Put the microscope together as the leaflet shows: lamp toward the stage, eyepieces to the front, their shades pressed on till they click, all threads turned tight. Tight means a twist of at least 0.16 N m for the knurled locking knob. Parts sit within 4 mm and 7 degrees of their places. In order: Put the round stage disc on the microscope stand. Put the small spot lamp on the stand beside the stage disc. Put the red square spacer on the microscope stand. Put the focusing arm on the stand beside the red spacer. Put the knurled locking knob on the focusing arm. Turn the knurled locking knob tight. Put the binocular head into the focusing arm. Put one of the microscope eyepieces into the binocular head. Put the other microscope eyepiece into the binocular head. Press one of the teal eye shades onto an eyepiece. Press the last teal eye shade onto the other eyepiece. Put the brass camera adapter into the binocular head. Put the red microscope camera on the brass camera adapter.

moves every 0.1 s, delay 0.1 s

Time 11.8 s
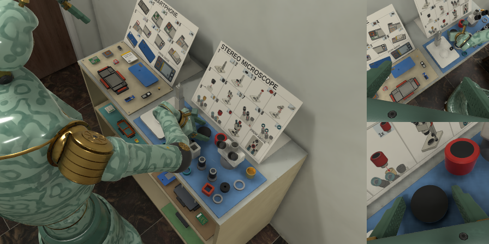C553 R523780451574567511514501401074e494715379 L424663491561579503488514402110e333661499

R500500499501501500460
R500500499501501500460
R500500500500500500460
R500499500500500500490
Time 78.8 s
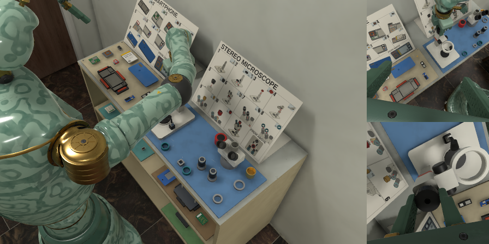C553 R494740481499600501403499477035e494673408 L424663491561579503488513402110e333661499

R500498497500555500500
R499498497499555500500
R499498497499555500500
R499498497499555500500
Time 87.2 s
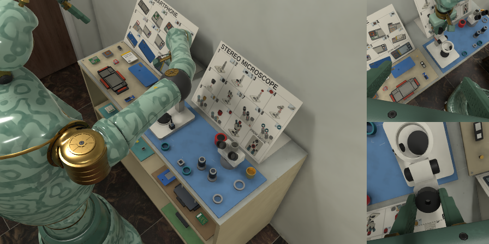C553 R494740480499600500445499584035e493669409 L424663491561579503488514402110e333661499

hold
hold
R500499499500501500510
hold
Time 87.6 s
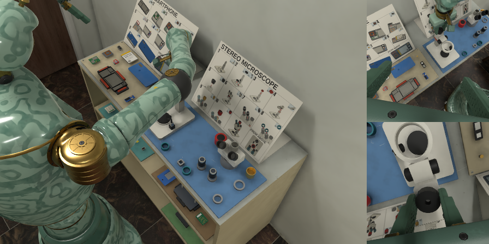C553 R494740480499600500446499584036e493669409 L424663491561579503488514402110e333661499

hold
hold
R500497500
R500488500
R501476499500499500500
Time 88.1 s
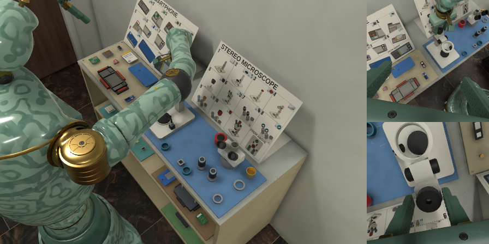C553 R494739480499600500447499585045e494668409 L424663491561579503488514402110e333661499

R505465497500494500500
R509457495500488500500
R513456492500480500500e510476491
R515458490499474500506
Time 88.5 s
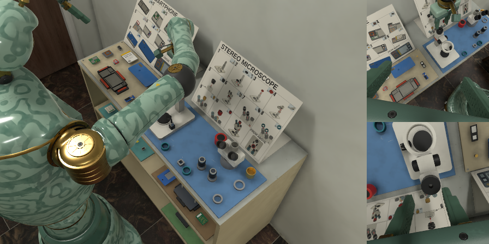C553 R497724478499600501436499577045e498659405 L424663491561579503488514402110e333661499

R516463487499471500500
R516467485499471501505
R517471483499471501500
R517475482499471500505
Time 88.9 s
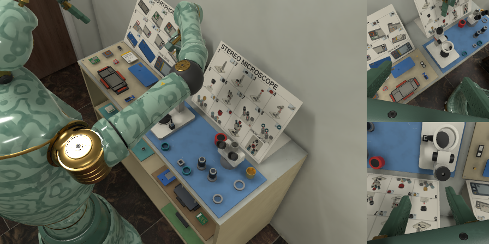C553 R504708473499600500410499544056e503653399 L424663491561579503488514402110e333661499

R517480480499471500500
R518484478498471500505
R518488476497471500500
R517491475497471500505
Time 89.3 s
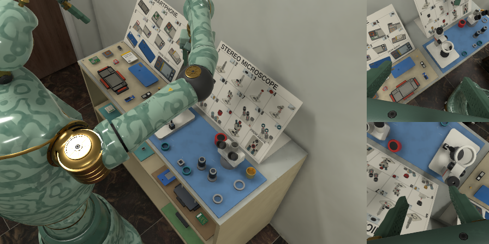C553 R512700464500600499400500501066e508652392 L424663491561579503488514402110e333661499

R517496474496472500500
R517501473496472499505
R516505473496472498500
R515507474496472497504
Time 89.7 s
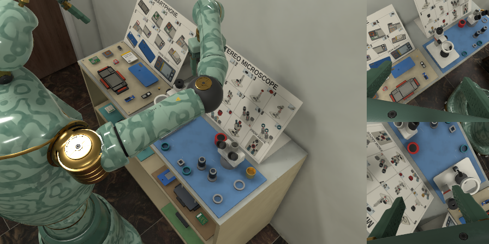C553 R519699453503600495409500459076e514654383 L424663491561579503488513402110e333661499

R514510475495472497500
R513512476494472496505
R513514477495472495500
R512515478495472494504
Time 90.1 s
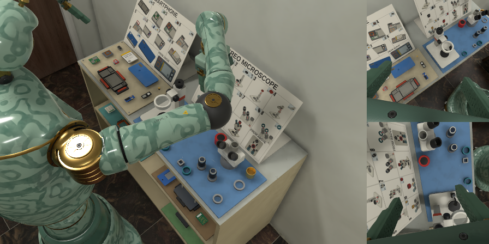C553 R525704442512599491434501425085e518659374 L424663491561579503488513402110e333661499

R512517478495472493500
R511518480496473492505
R511520481497473490500
R510521482497473489505
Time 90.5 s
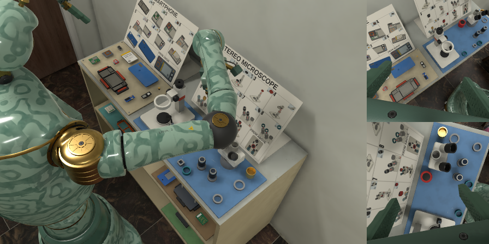C553 R530712433527596493470502405094e521668364 L424663491561579503488513402110e333661499

R510521483498474488500
R509522484500474488505
R509524485501474487500
R508524485502475486505
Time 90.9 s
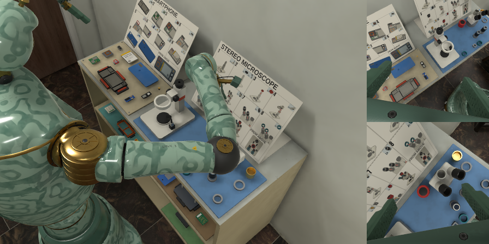C553 R535721426545589506509502400104e521677350 L424663491561579503488513402110e333661499

R508526486504476486500
R507527487506476486500
R507529488508476485500
R506532488508477486500
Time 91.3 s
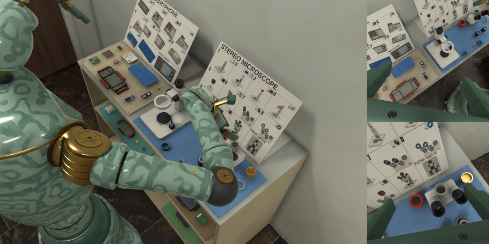C553 R538733421557577530544502410109e518681332 L424663491561579503488513402110e333661499

R504537487506483490500
R504540486504491495500
R504535490
R504527494
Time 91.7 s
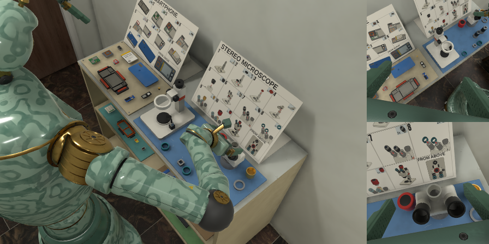C553 R540748416558567547562501421109e516684324 L424663491561579503488514402110e333661499

R503515498
R501505499
hold
hold
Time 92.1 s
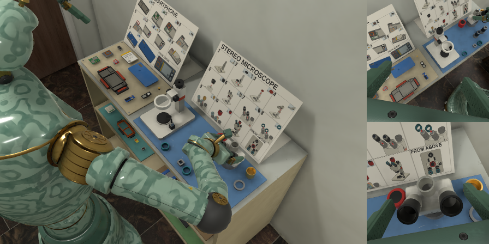C553 R541754415558567547562502421109e515686324 L424663491561579503488514402110e333661499

hold
hold
R500499501
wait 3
R503509503
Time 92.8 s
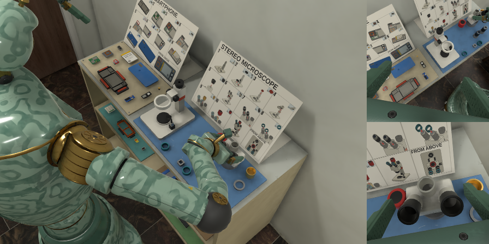C553 R541754415558567547561502421109e515686325 L424663491561579503488514402110e333661499

R506518505
R507521506e501509512
R506519505
R506515504500500499500
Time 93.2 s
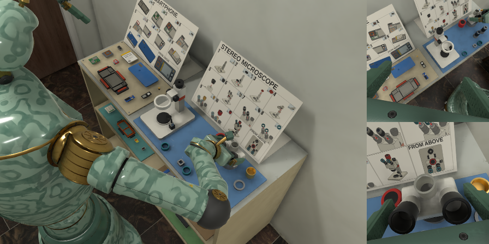C553 R544762418558567547561502421109e516690329 L424663491561579503488514402110e333662499

R504512502
R502507501
hold
hold
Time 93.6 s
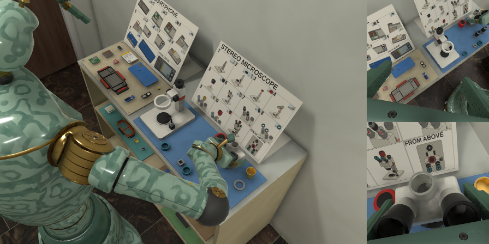C553 R545765419558566547561501421109e515692331 L424663491561579503488514402110e333661499

R499499500500500500460
R499499500500500500460
R500499500500500500460
hold
R500499499500500500460
R499499500500500500490
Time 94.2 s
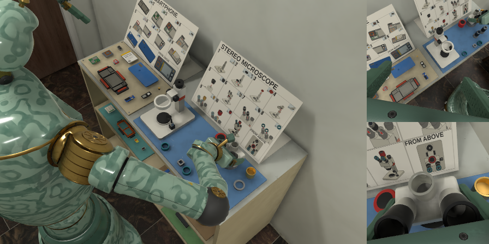C553 R545765419558566547561501421094e515692331 L424663491561579503488514402110e333661499

R499498500500500500490
R500492500500500500490
R500485500
R500475500
R498470499
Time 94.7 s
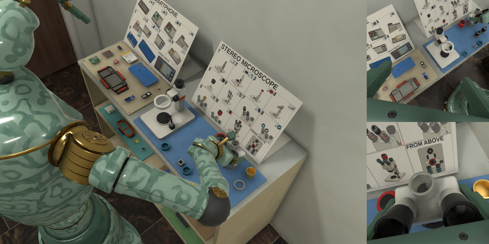C553 R545760419558567546561501421094e516689329 L424663491561579503488514402110e333661499

R499470499
R500475500
R501484501
R500492500
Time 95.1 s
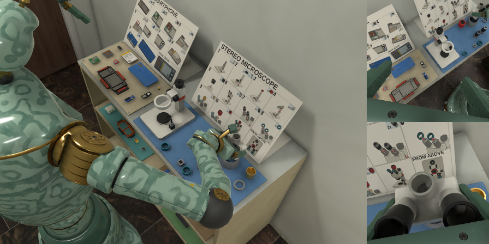C553 R545751419558567547562501421094e516685327 L424663491561579503488514402110e333661499

R499497499
hold
hold
hold
R494489500
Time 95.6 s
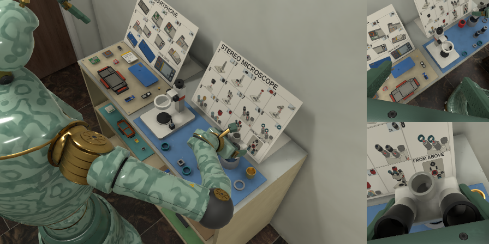C553 R545751419558567547562501421094e516685327 L424663491561579503488514402110e333661499

R487480502
R476475506
R466476510
R459478516
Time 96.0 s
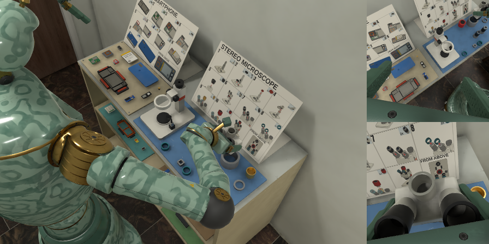C553 R536743421558567546561501421094e517684327 L424663491561579503488514402110e333661499

R457480520
R456482523e502512531
R457483524501499500500e500513536
R457484526e498516540
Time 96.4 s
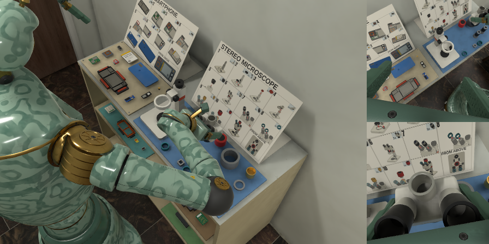C553 R518736430558567546562501421094e518689339 L424663491561579503488514402110e333661499

R457485528e495518545
R459485530e491517548
R460485532e488516550
R461486533
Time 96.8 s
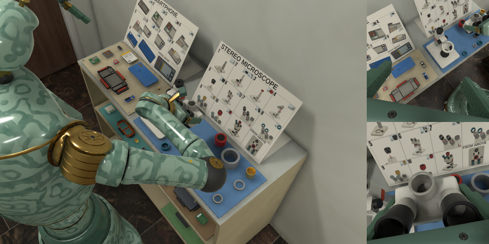C553 R501731442558567546562501421094e514697360 L424663491561579503488514402110e333661499

R462487534
R464489535
R466491536501499500500
R471495535
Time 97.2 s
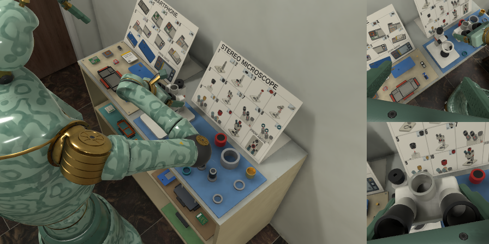C553 R487727457558567547562501422094e505701381 L424663491561579503488514402110e333661499

R476500531
R484506522
R492509512
R497506504
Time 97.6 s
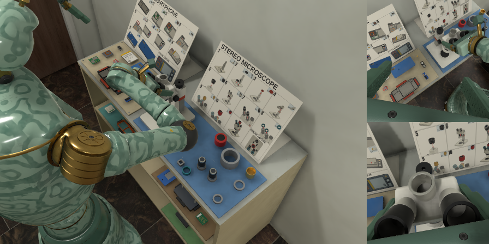C553 R480730468557567547562501422094e498702390 L424663491561579503488514402110e333661499

hold
hold
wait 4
R500498498
hold
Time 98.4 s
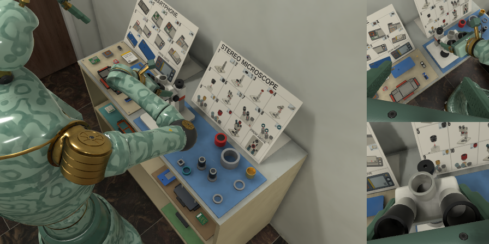C553 R480730468557567547562502422094e498703390 L424663491561579503488514402110e333661499

hold
hold
R498498499
R498500499500500499500
R499503499
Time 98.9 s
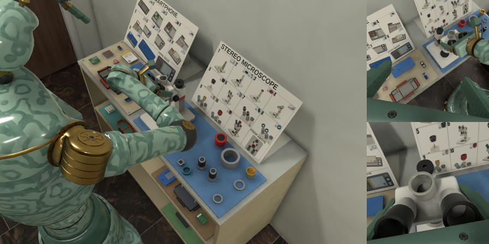C553 R480731468557567547562502422094e498703390 L424663491561579503488514402110e333661499

R500504499
R500504499
R499503499
R499503499
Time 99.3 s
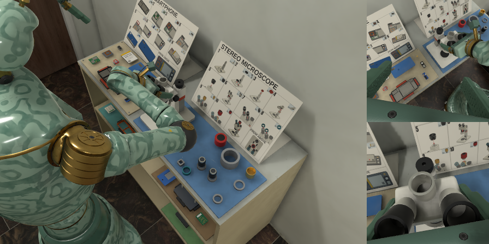C553 R480733468558567547562501422094e497703390 L424663491561579503488514402110e333661499

R499504499
R499503499
hold
hold
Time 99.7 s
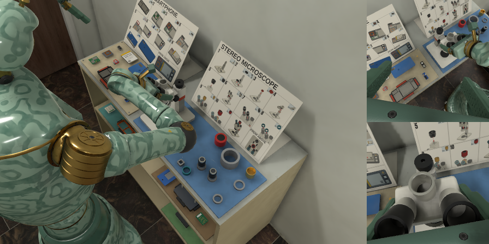C553 R480735468558567547562501422094e497704390 L424663491561579503488514402110e333661499

hold
R499506499
R499514499
R499518499
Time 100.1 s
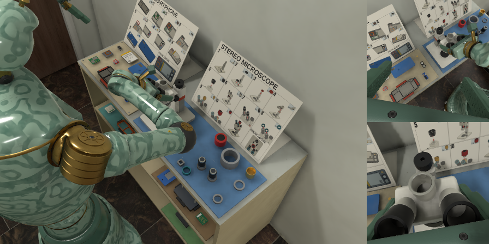C553 R480739468558567547562501422094e497705389 L424663491561579503488514402110e333661499

R499515499
R499508499
hold
hold
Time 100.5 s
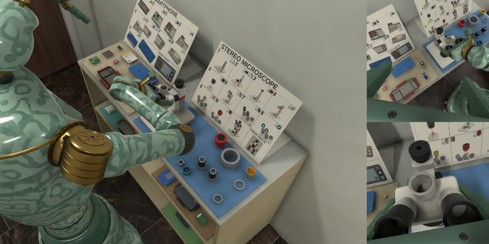C553 R480743468558567547562501422094e496706389 L424663491561579503488514402110e333661499

hold
hold
hold
R498497499
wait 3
R499499499500500500510
R499499499500500500509
hold
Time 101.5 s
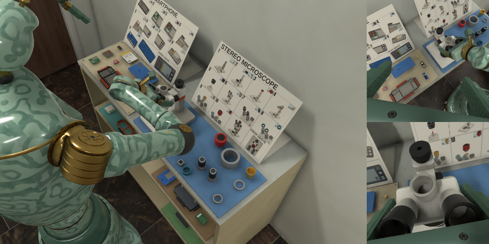C553 R479743468558567547562501422103e496706389 L424663491561579503488514402110e333661499

hold
R500495499
R500484499
R504472498
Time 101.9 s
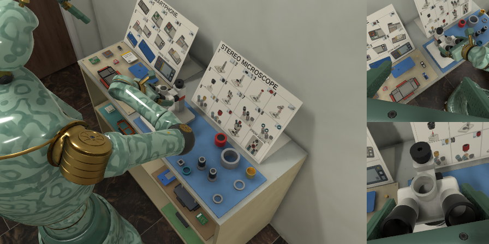C553 R479740468558567547562501422103e497705389 L424663491561579503488514402110e333661499

R511464495e512486498
R521466487501499499495
R530476476501498498500
R533489466501498498490
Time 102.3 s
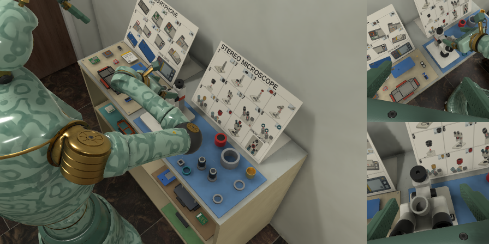C553 R487727462558565549564501423098e505700383 L424663491561579503488513402110e333661499

R532499460501497499500
R529508458502497498489
R525513457502497498500
R522517457502497498489
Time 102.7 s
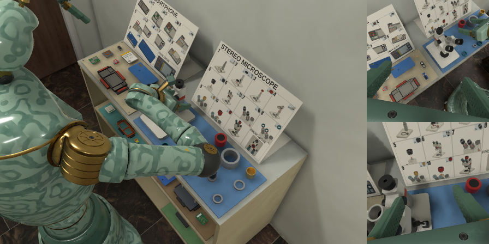C553 R500729445557562553567502426077e515696360 L424663491561579503488513402110e333661499

R520520457501497498500
R518524458501496498490
R515527459502496498500
R513529460502497498489
